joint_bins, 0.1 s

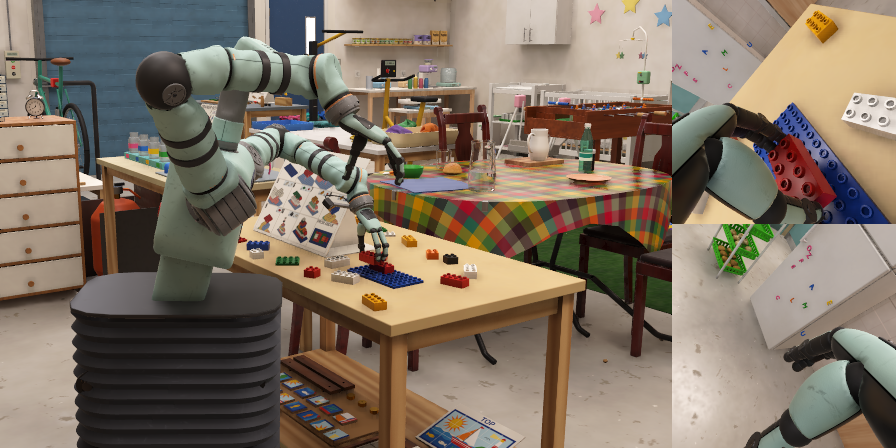R joints 50 147 -5 131 141 -79 87, 372 -311 342, 0 0 -100, 91 -42 0, 81, tips 13 -10 103, 18 89 104, 3 90 105. L joints 52 96 -51 129 104 -43 -2, 428 249 57, 1 1 -100, -53 85 0, 58, tips 13 -7 104, 18 -78 105, 3 -79 105. Torso joints 158. Base. Camera 219 -1742 563, 6 98 -21, 100 -6 0

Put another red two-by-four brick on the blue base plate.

128 128 128 128 128 128 128 255 128 128 128 128 128 128 128 128 128 126 127 127 128 123 130 129 138 128 128 128 128 128 128 128 128 128 128 128 128 128
